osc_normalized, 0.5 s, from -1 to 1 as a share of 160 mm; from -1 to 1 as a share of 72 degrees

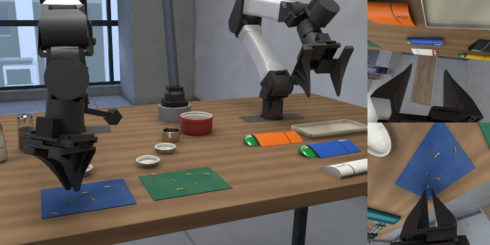R 497 -298 33, 17 -16 -97, 54 84 -4, 14. L 293 310 123, 76 -11 -64, 15 99 1, 75. Camera 1120 -278 301, -93 26 -26, 26 96 0

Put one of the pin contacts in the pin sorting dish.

[0.021, -0.032, -0.079, 0.031, -0.020, -0.076, 0.64, 0.000, 0.000, 0.000, 0.000, 0.000, 0.000, -1.00]
